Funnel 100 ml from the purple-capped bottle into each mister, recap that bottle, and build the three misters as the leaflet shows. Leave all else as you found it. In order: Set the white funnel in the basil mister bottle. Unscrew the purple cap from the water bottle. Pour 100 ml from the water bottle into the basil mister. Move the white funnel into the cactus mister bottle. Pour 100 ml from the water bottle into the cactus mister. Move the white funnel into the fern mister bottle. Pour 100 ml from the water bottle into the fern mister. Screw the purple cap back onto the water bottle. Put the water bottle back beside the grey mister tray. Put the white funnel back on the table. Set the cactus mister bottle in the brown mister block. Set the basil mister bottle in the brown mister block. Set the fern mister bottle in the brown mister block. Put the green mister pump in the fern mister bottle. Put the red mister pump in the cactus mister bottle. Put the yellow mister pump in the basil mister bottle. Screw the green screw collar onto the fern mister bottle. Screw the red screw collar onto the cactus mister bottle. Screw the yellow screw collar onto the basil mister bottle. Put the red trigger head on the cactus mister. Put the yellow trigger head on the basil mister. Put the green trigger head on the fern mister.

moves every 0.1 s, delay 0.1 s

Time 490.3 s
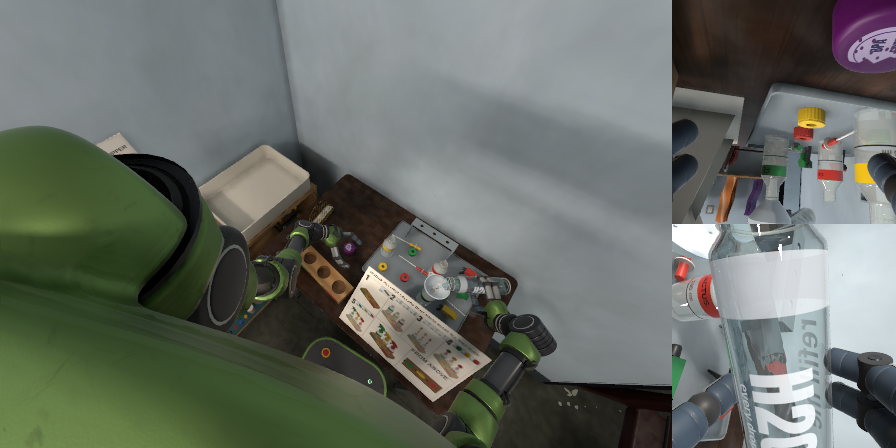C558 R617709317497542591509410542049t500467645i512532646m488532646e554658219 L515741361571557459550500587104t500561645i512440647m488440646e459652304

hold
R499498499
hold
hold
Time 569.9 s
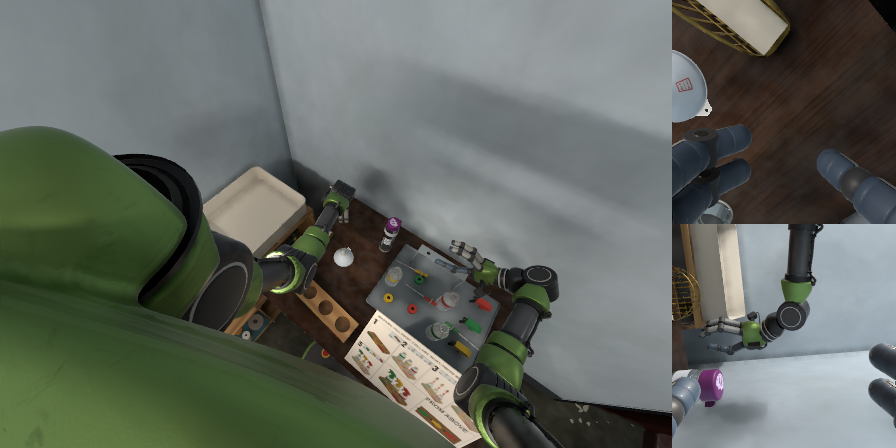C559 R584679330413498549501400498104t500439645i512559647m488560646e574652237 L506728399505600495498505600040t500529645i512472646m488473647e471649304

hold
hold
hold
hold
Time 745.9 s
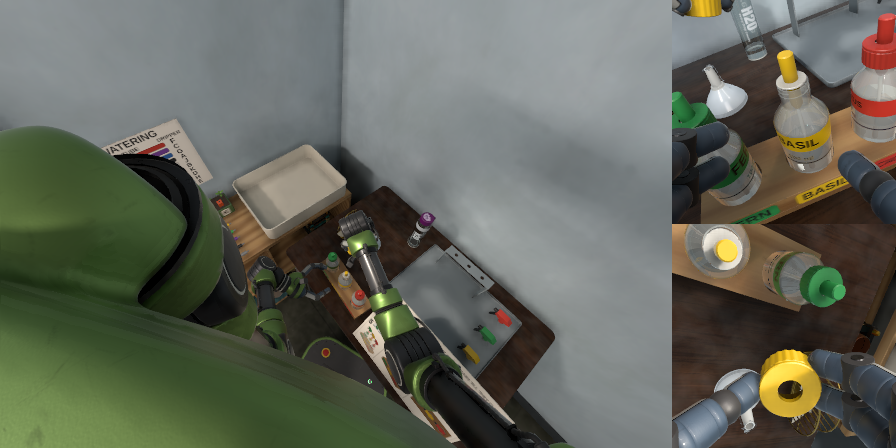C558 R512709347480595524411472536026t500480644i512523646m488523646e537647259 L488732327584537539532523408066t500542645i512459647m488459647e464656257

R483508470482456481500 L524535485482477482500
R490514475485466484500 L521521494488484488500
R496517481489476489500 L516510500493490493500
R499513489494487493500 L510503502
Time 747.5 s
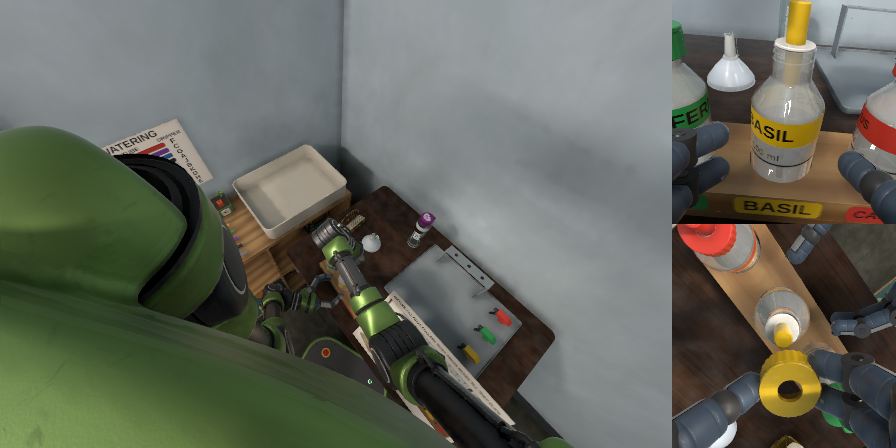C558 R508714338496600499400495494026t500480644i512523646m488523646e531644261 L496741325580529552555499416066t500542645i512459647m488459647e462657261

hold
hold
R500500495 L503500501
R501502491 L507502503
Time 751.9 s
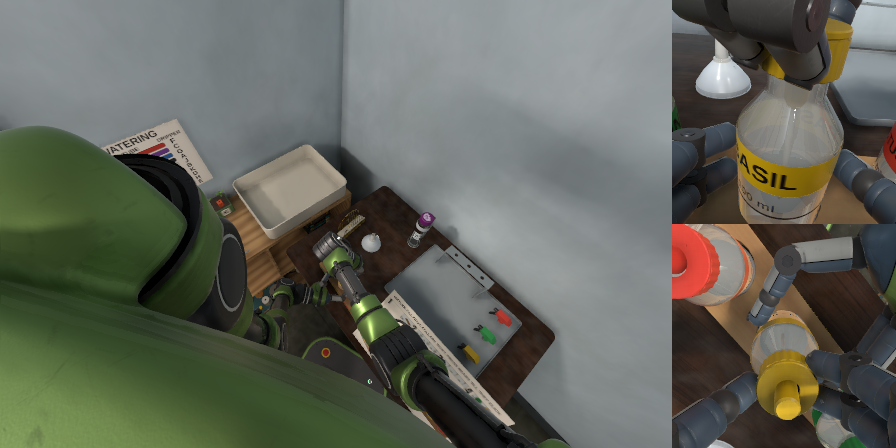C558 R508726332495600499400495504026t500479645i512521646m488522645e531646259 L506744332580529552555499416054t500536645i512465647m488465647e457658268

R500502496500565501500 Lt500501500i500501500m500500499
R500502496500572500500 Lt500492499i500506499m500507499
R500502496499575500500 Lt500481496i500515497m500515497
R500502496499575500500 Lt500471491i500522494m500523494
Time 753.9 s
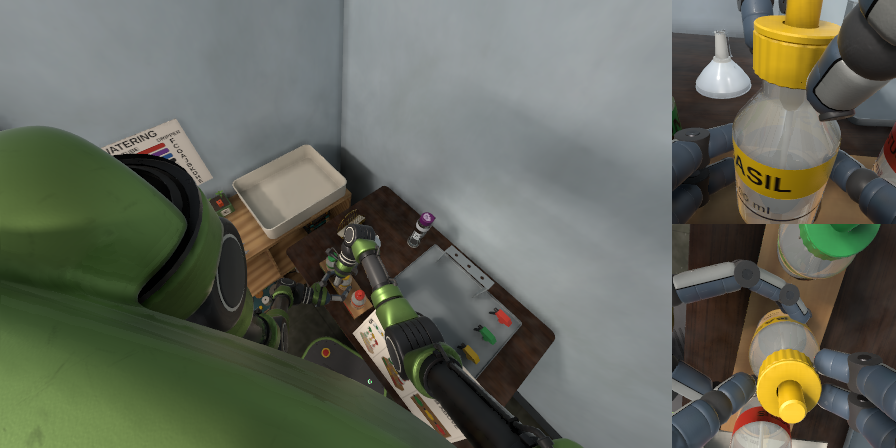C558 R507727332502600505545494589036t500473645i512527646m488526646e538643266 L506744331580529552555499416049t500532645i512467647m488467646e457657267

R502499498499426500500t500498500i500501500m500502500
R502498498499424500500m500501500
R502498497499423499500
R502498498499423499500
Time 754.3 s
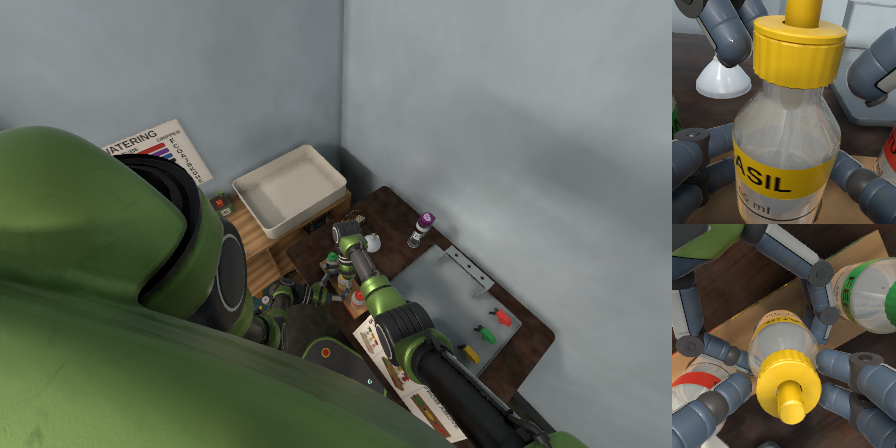C558 R507727332497600505477494597039t500472645i512527646m488528646e534639270 L506744331580529552555499416049t500532645i512467647m488467646e457657267

R502499498500423499500
R502499499500423499500
R502499499500423499500t500499500
R502499500500423499500
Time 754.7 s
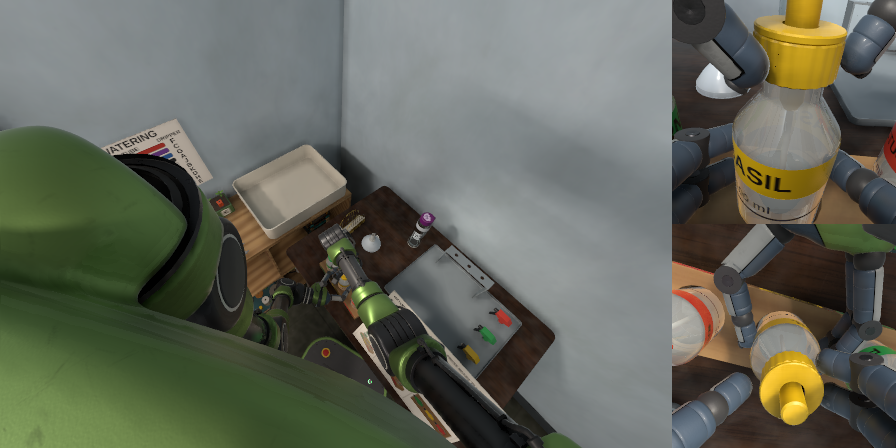C558 R508727332494600502412494548039t500472645i512528646m488528646e531641266 L506744331580529552555499416049t500532645i512467647m488467646e458657267

R502499500501423499500
R501499501501423499500
R501498500502429498500t500504500i500496500m500496500
R499498500504446496500
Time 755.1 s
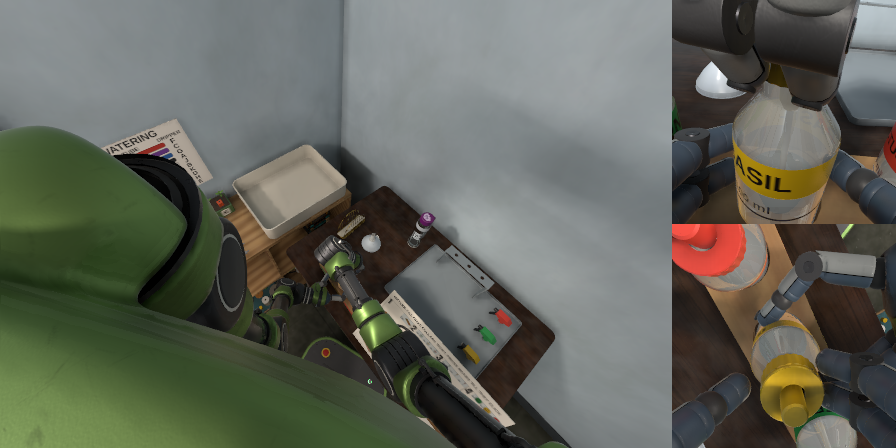C558 R508727332495600496409494459039t500471645i512527646m488527646e534649253 L506744331580529552555499416049t500532645i512467647m488467646e457658267

R499498499505465496500t500504500m500496500
R499498498504482497500t500504500i500496500m500501500
R499499498t500504500
Rt500504500i500496500
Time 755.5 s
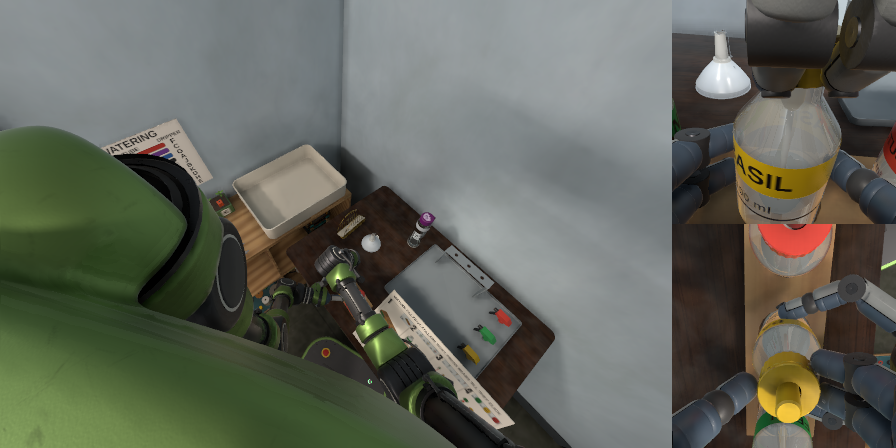C558 R508726333500600499426499433031t500476645i512523646m488526646e536651248 L506744332580529552555500416049t500533645i512467646m488467646e457657268

Rt500501500i500499500m500499500
Rt500509497i500492498m500491498
Rt500518493i500485495m500484496
Rt500523490i500481493m500482494
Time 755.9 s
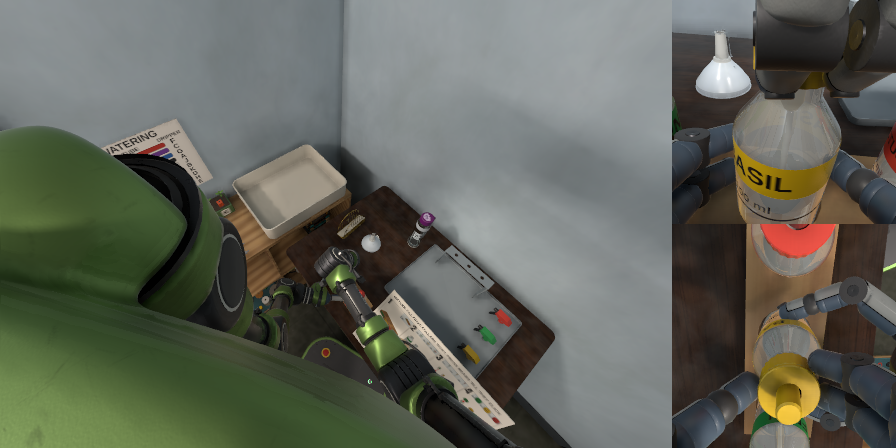C558 R508726332500600500426500433028t500478645i512523646m488524646e536651247 L506744332580529552555499416049t500533645i512467646m488467646e457657267

Rt500518493i500485495m500486496
Rm500486496
hold
hold
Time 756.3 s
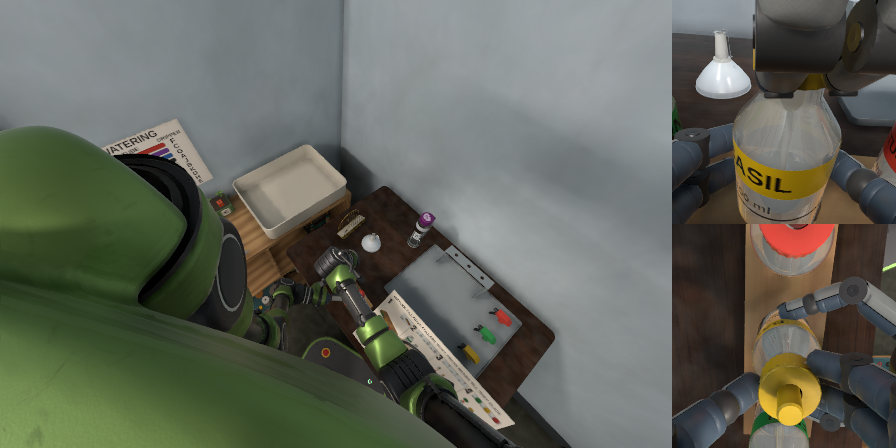C558 R508727332500600500426499433027t500479644i512522646m488524646e536651247 L506744332580529552555500416049t500533645i512467646m488467646e457658268

hold
hold
R500499499501502500500
R501499499501509500500
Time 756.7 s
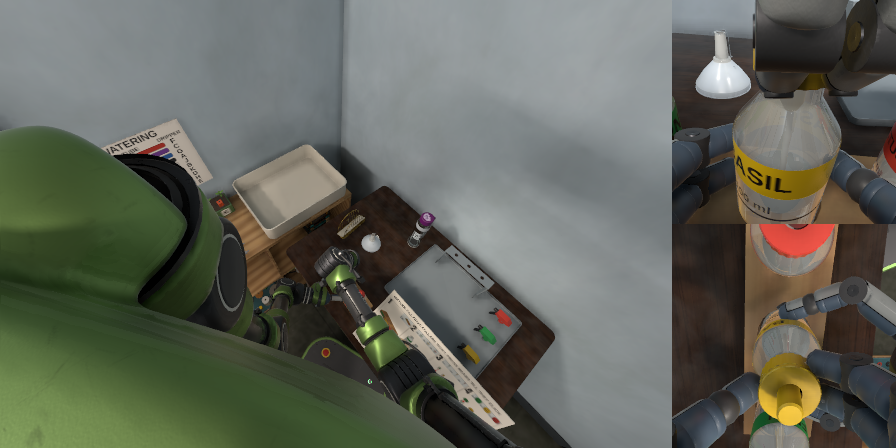C558 R508727332500600500426500433027t500479644i512522646m488524646e536651247 L506744332580529552555500416049t500533645i512467646m488467646e457658268

R501500499500520500500
R501500498500537500500
R500500498500552500500
R500500498500563499500
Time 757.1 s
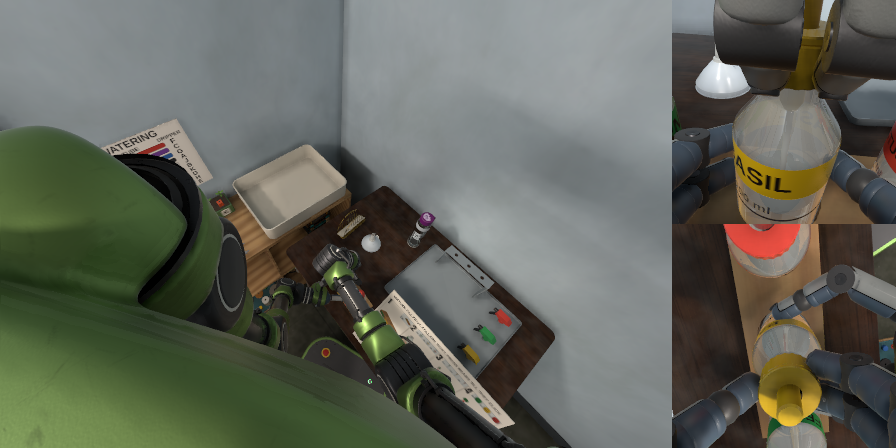C558 R508727332499600500412499453027t500479644i512522646m488524646e534650250 L506744332580529552555500416049t500532645i512467646m488467646e457658268

R500499498500569499500t500519492i500483494m500483495
R501499498499572499500t500522491i500481493m500481494
R501499498499573499500t500524489i500479492m500479493
R501499498499573500500
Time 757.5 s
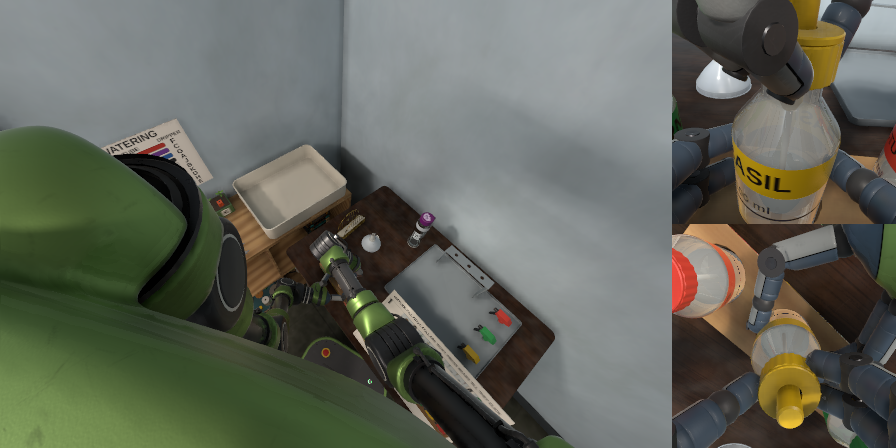C558 R507727332499600501406499534026t500479644i512522646m488523646e528641265 L506744332580529552555499416049t500532645i512467646m488467646e458658268

R501499498499573500500
R501499498499573500500m500480493
R501499498498573500500
R501499498498573500500
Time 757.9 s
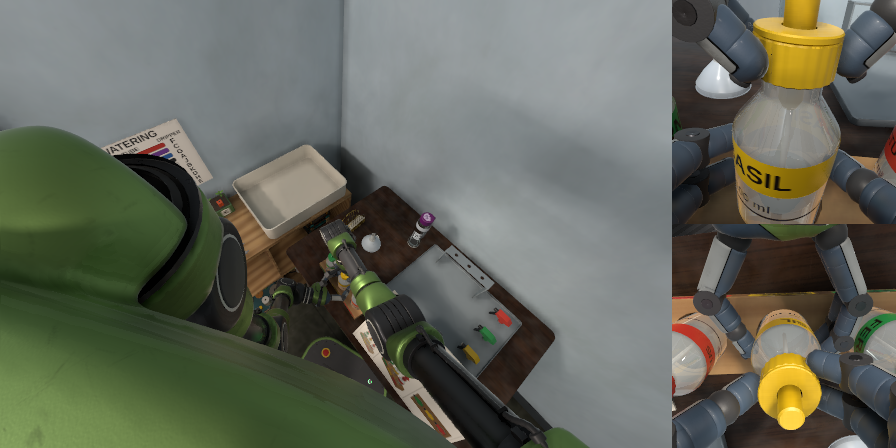C558 R507727332500600501457499590026t500480644i512522646m488523646e530635274 L506744332580529552555499416049t500532645i512467646m488467646e457657268

R501499498499573501500
R501500498499573501500
R501500498499574501500
R500500498499574501500
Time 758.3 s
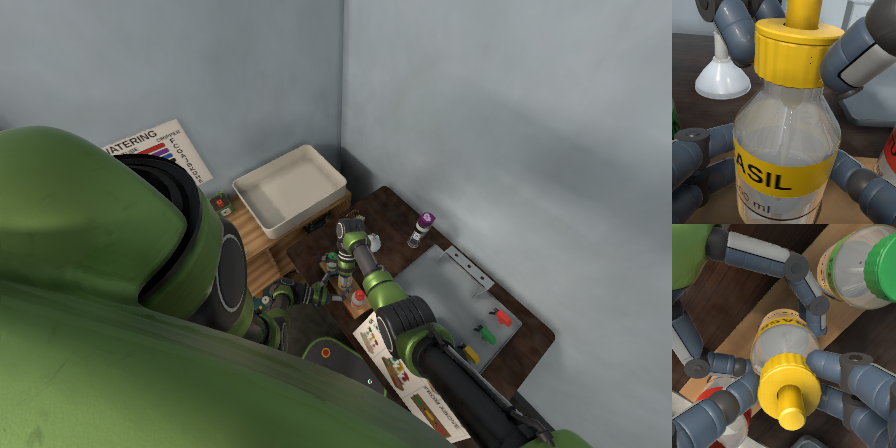C558 R507727332501600501524499597026t500480644i512522646m488523646e534638273 L506744331580529552555499416049t500533645i512467646m488467646e457657267

R500500499500574501500
R500500499500573501500
R501500498500570502500
R501499498500559502500
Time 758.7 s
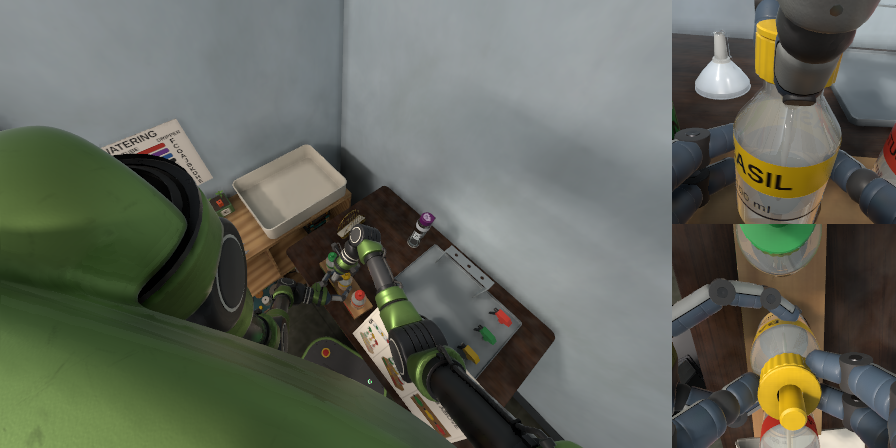C558 R507727332501600500590499543026t500479644i512522646m488523646e542647259 L506744331580529552555500416049t500533645i512467646m488467646e457657267

R501499498501546502500t500518493i500484495m500484495 L499500499
R501499498501529501500t500506498i500494499m500495499
Rt500499500i500501500m500501500
Rt500498500i500502500m500502500
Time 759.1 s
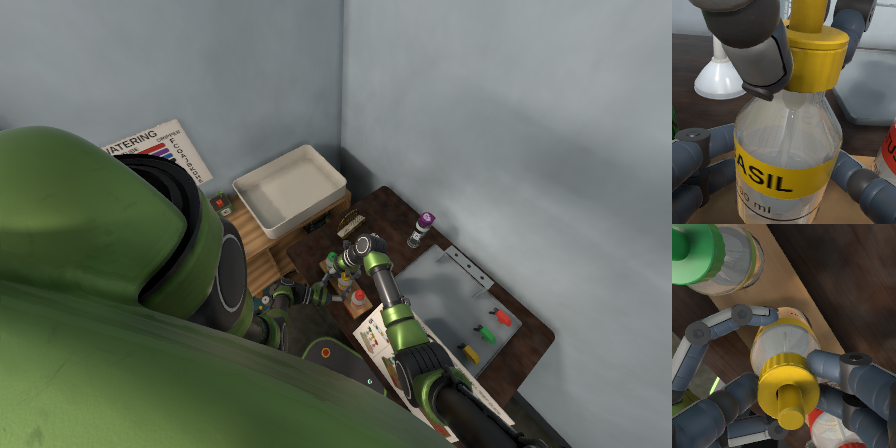C558 R507727332500600499600500505028t500477644i512522646m488524646e544651252 L506744331580529552554500416049t500533645i512468646m488467646e457657267

R501499499501501500500t500498500i500504500m500504500
R501499499501492500500
R501499499501480500500m500502500
R500499499500463500500t500500499
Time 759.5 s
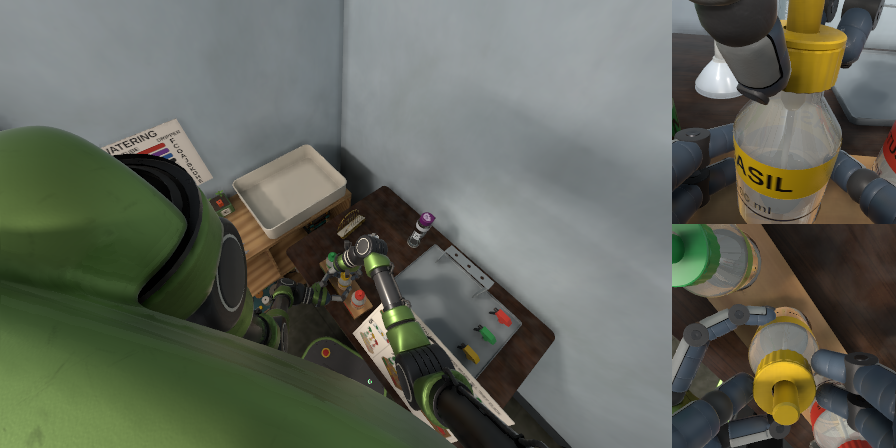C558 R507727332500600500600500507034t500475645i512525646m488527646e544651251 L506744331580529552555500416049t500533645i512468646m488467646e457657268

R500500499500448500500
R500499499500436500500
R500499498500431500500
R500498498499428500500t500501500
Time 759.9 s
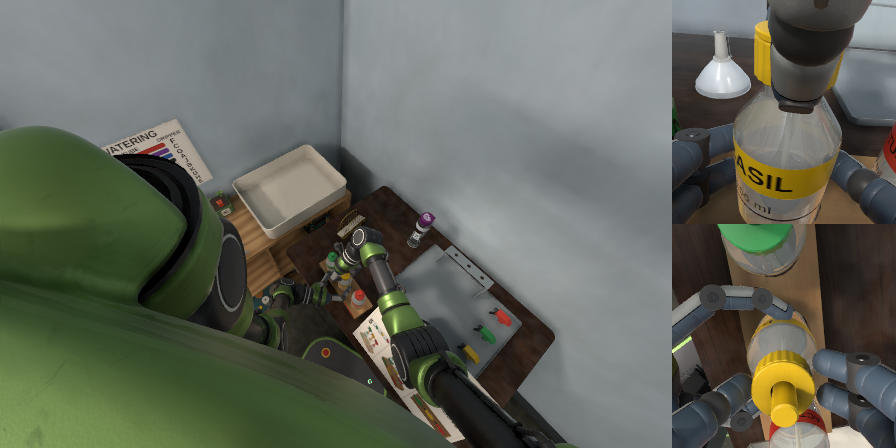C558 R507727332501600501581499559035t500474644i512526646m488527646e542647260 L506744332580529552555500416049t500533645i512468646m488467646e457658268

R500498498499428500500
R500498498498427500500
R501498498499427500500t500502500
R501498498499427500500
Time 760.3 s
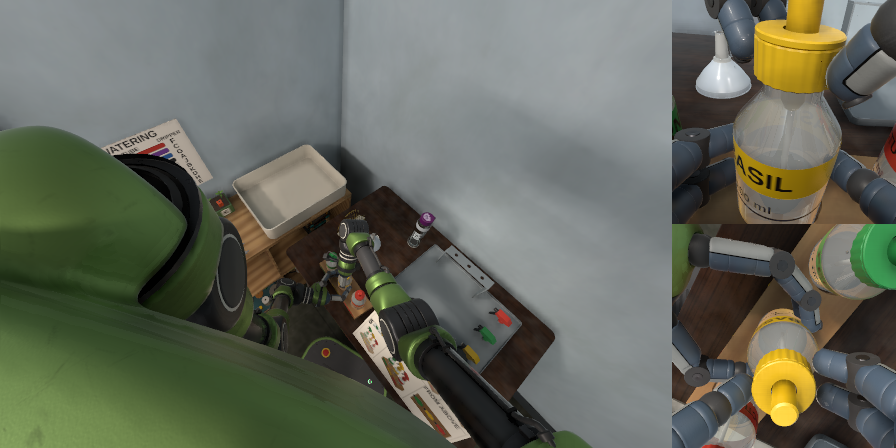C558 R507727332500600501516499599035t500474644i512526646m488527646e536639272 L506744331580529552555499416049t500533645i512467646m488467646e457658267

R501498497499427499500
R500498498499427499500
R500498498499431499500t500499500
R501498498499449499500t500499500
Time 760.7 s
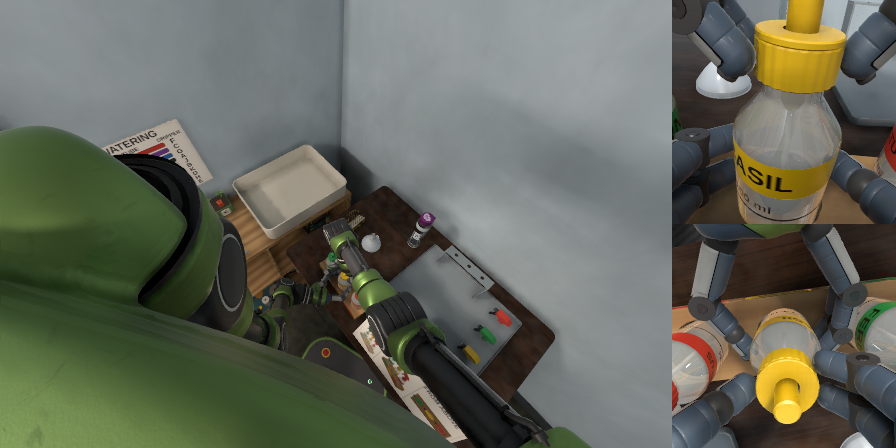C558 R508727332499600500433499575034t500476644i512526646m488527646e528636273 L506744331580529552555499416049t500533645i512467646m488467646e458658267

R501499498
R501499498500487499500t500498501i500501500
hold
Ri500501500
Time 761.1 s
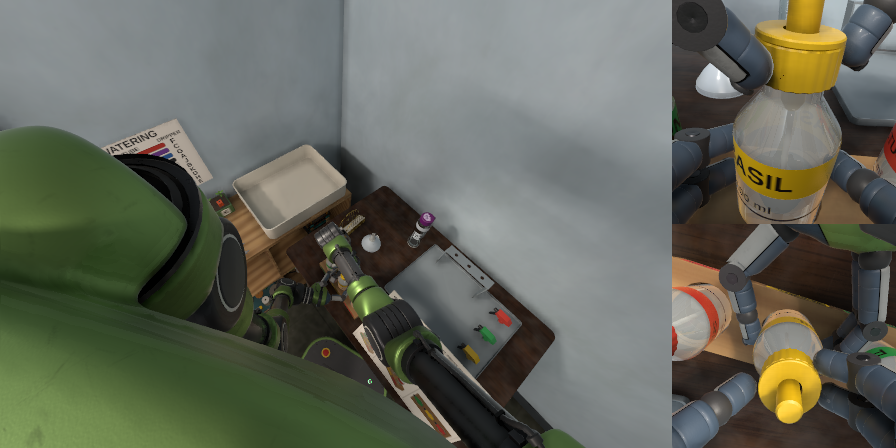C558 R508727332500600499417500555036t500474645i512526646m488527646e528638270 L506744332580529552555500416049t500533645i512467646m488467646e457658268

R500499499501500500500t500499500
hold
Rt500499500
Ri500501500m500501500
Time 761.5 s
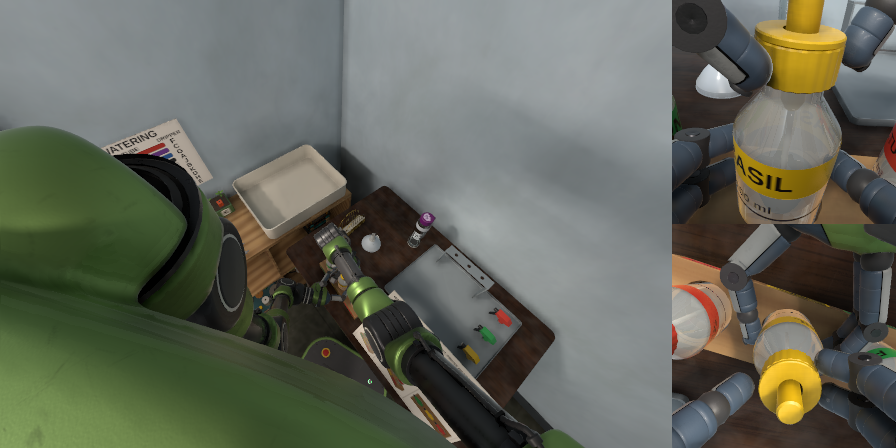C558 R508727332500600500416500555037t500473645i512527646m488527646e528638270 L506744331580529552555499416049t500533645i512467646m488467646e457658268

Rt500499500
R500500499500499500500
R500500499500482500500
R500500499500461500500
